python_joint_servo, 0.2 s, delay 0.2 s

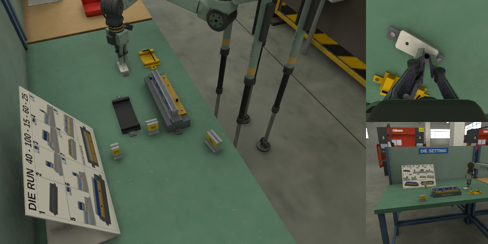R joints 55 100 -79 104 102 -98 21, 709 -13 34, 1 0 -100, 51 -86 1, 9. Torso joints 583. Base. Camera 845 1095 824, -24 -62 -75, -93 37 0
arm.servo_j([0.956, 1.753, -1.383, 1.818, 1.788, -1.703, 0.361])
arm.gripper.move(0.009)
torso.move(0.583)
base.move(0.000, 0.000, 0.000)

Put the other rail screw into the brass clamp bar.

arm.servo_j([0.955, 1.758, -1.376, 1.815, 1.794, -1.709, 0.360])
arm.gripper.move(0.000)
